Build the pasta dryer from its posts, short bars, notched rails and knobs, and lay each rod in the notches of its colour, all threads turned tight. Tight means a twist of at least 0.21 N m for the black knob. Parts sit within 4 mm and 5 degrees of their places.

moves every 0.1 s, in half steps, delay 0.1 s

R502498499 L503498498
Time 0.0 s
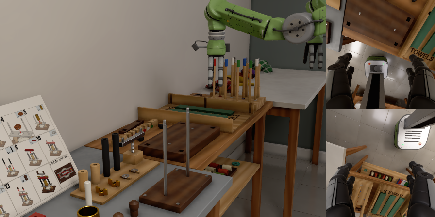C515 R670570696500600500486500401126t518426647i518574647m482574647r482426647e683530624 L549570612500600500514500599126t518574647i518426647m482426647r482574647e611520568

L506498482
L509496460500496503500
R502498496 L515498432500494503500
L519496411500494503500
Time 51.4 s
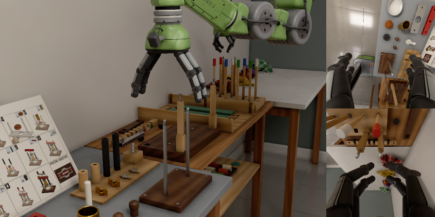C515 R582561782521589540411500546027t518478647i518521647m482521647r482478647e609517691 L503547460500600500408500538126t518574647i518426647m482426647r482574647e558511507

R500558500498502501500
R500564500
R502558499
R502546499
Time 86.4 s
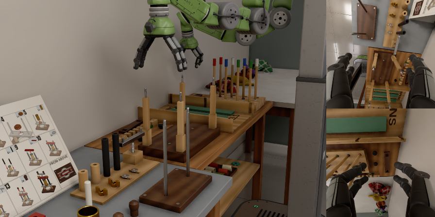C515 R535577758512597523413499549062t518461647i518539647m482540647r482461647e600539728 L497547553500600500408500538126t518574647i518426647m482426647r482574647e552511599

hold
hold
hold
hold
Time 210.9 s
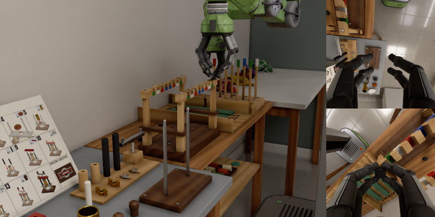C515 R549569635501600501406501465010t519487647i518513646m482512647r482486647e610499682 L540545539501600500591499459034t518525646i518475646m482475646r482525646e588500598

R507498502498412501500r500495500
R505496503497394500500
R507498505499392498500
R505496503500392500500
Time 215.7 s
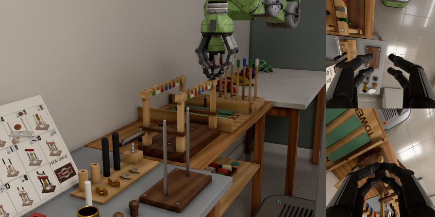C515 R549569635500600501549501413000t519492646i518508645m482508646r482493646e610501682 L540545539500600500591499459034t518525646i518475646m482475646r482525646e588501598

R507498502501610502500t499501500i500499500m500498500r500501500
R507498502500610503500t499502500i500497499m500496499r500502499
R505498503500610503500
R507498505500610503500i500498499m500497499
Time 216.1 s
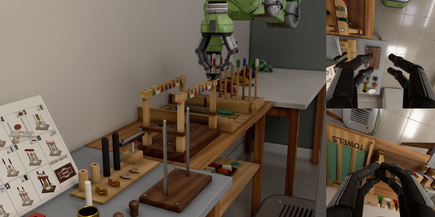C515 R550569635500600501471501404000t519492646i518508646m482508646r482493646e611501682 L540545539501600500591499459034t518525646i518475646m482475646r482525646e588501598

R507498505498610501500i500499500m500498500r500501500
R505498503498610501500t500501500m500499500r500499500
R505500503501602502500i500501500
R505500503501566502500t499500500m500500499
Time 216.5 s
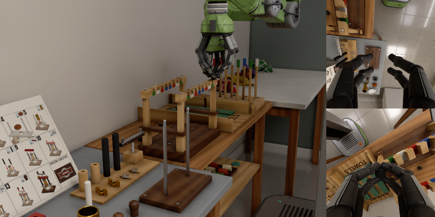C515 R549569635500600501412501453000t519492646i518508646m482508646r482493646e611502683 L540545539501600500591499459034t518525646i518475646m482475646r482525646e588501598

hold
R507498505500504500500
hold
Rt500499500r500499500
Rt500497500i500503501m500503501r500496501
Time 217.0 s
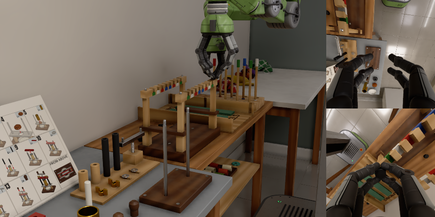C515 R549569635500600501404501472001t518492646i518508646m482509646r482493646e610501682 L540545539501600500591499459034t518525646i518475646m482475646r482525646e588501598

Rt500492500i500508501m500508501r500491501
R507498502500494500500t500489501i500511501m500511501r500488501
R507498502500480500500t500491500i500510500m500509500r500490500
R507496502500446500500i500506500r500494500
R507496505500412500500
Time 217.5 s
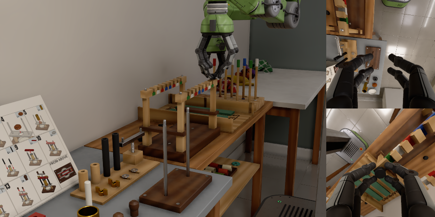C515 R549570635501600502406501466021t518481647i518518647m482518647r482482646e610500682 L540545539501600500591499459034t518525646i518475646m482475646r482525646e588501598

R507498505499396498500
R507498505499392498500
R505496503499392498500
R508498504500392500500
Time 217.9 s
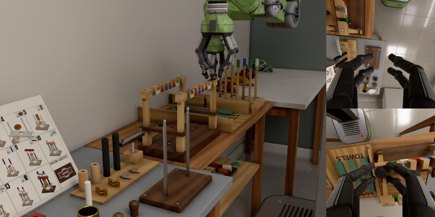C515 R549570635500600501450501413025t518479646i518521647m482520647r482480646e610500682 L540545539501600500591499459034t518525646i518475646m482475646r482525646e588501598

R507496502500392500500
R508498504500390500500
R505496503499390498500
R507500505500392497500
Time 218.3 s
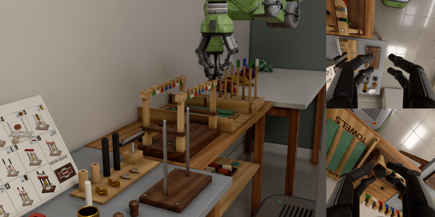C515 R549569635500600501527501404025t518479646i518521647m482520647r482479646e611501683 L540545539501600500591499459034t518525646i518475646m482475646r482525646e588501598

R505496503500392500500e500492497
R508498504500392500500e504506499
R508498504500392500500e502502499
R505496503500390500500e499494498
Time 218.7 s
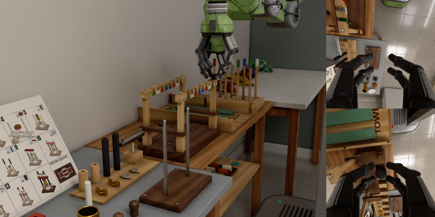C515 R550570635500600501588500452025t518479646i518521647m482520647r482479646e611501683 L540545539501600500591499459034t518525646i518475646m482475646r482525646e588501598

R505496503500390500500e499492498
R505498503500390497500e499494498
R505496503500392497500
R507498505500392500500
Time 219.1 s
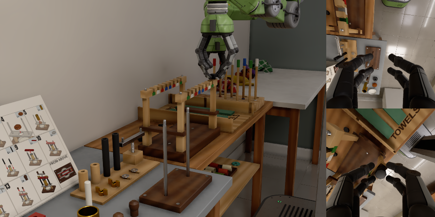C515 R549569635500600501596499529025t518479646i518521647m482520647r482479646e611500682 L540545539500600500591499459034t518525646i518475646m482475646r482525646e588501598

R505496503498392501500
R508500504500390500500
R507496502500390500500e499486496
R507498502500392497500t500502500i500497500m500498500r500502500
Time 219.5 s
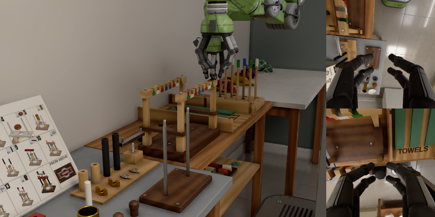C515 R549570635500600501546499589025t518479646i518521647m482520647r482479646e611500683 L540545539501600500591499459034t518525646i518475646m482475646r482525646e588501598

R505498503499392498500i500495499m500495499r500504499
R505496503499392498500t500509498i500487496m500487496r500513496
R507500505500390500500t500503500i500497500m500497500r500504500
R505494503500398500500t500504499i500494499m500495499r500505499
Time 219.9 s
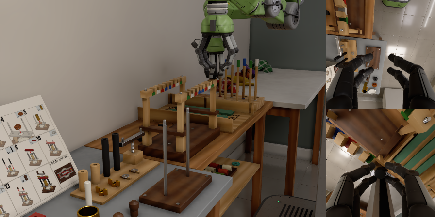C515 R550570635501600501470499595016t518483646i518515645m482515645r482484645e610497682 L540545539501600500591499459034t518525646i518475646m482475646r482525646e588501598

R507498505500436500500t500511496i500484494m500485494r500515494
R507496502500476500500t500502501i500499501m500499501r500501501
R505498503500500500500t500498502i500506503m500501503r500499503
R505498503500514500500t500494502m500502503r500499503
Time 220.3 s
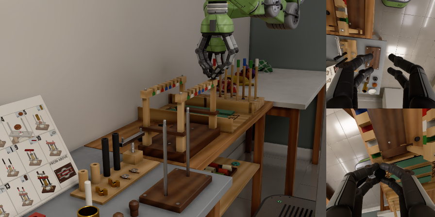C515 R550569635500600501428499570000t518491644i518506644m482507643r482492644e610494682 L540545539500600500591499459034t518525646i518475646m482475646r482525646e588501598

R507500505498550501500m500498501r500502501
R505496503500586503500m500496500r500504500
R508498504501606502500m500496500r500505500
R507496502501610502500t500504499i500493498m500495498r500505498
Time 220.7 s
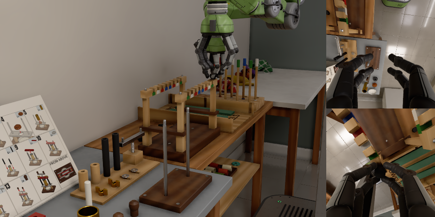C515 R549570636500600501456499590013t518485646i518514647m482508646r482492646e610497682 L540545539501600500591499459034t518525646i518475646m482475646r482525646e588501598

R508500504498608501500t500515494i500478490m500480489r500520489
R505498503500610503500t500524488i500466480m500468478r500532478
R507498505501610502500t500524486i500467478m500465474r500535474
R505496503501608502500t499521488m500465475r500535475
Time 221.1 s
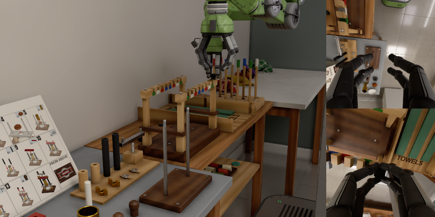C515 R550570635500600501534499594000t519492644i518504643m482505645r482495645e611500683 L540545539501600500591499459034t518525646i518475646m482475646r482525646e588501598

R505496503500610503500r500534476
R505496503500610503500t499495504i500505504m500501502r500499502
R505496503500610503500t499498503i500502504m500499502r500500502
R507496505500610500500t499500502i500501503e499484498
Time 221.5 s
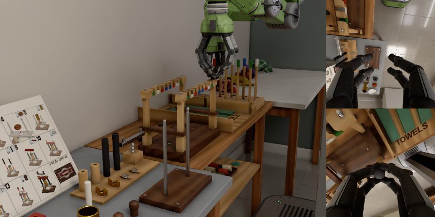C515 R549570635500600501591499542000t519493644i518504644m482506646r482495645e611502683 L540545539501600500591499459034t518525646i518475646m482475646r482525646e588501598

R508500504500610500500t499504501i500498501
R505500503501610502500t499505500
R505500503501610502500t499506497i500491496m500489495r500510496
R508500504498610501500t499516491i500475486m500474485r500524486
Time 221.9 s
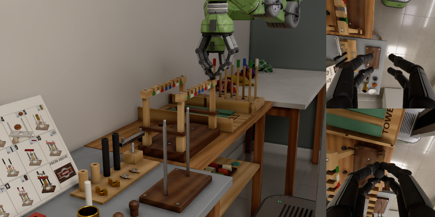C515 R549569635500600501593500464000t519492647i518506647m482507648r482494647e610500682 L540545539501600500591499459034t518525646i518475646m482475646r482525646e588501598

R508500504498610501500t499525485i500464475m500462474r500535475
R505500503501608502500t499527483i500462472m500460471r500538472
R505498503501608502500m500459470
R507498505500610503500m500461472r500537473
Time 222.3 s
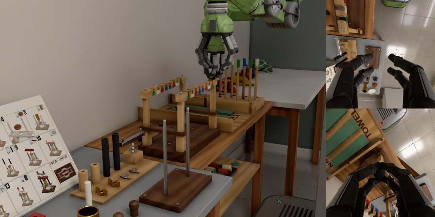C515 R549569635500600501539501408000t519494646i518504646m482506647r482496646e610500682 L540545539500600500591499459034t518525646i518475646m482475646r482525646e588501598

R507498505500612503500
R505498503498610501500
R505498503498610501500
R505498503501602502500
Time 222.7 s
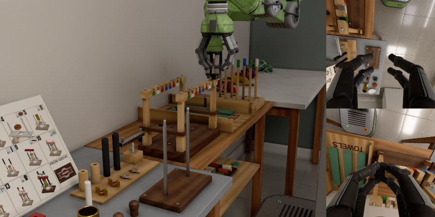C515 R550570635500600501461501408000t519494646i518504646m482506647r482496646e611502683 L540545539501600500591499459034t518525646i518475646m482475646r482525646e588501598

R507498505501564502500
R507498502500526500500
Rt499523486i500466476m500464475r500534476
hold
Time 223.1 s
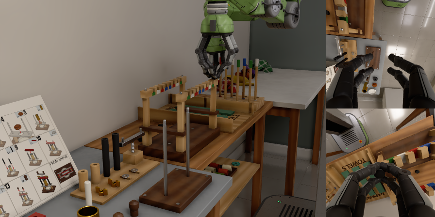C515 R550570635501600501422501437000t519494646i518504646m482506647r482496646e610501682 L540545539501600500591499459034t518525646i518475646m482475646r482525646e588501598

R507498505
R507498505500510503500
R507498505500548503500
R508498504501576502500t499520488i500470480m500468479r500530480
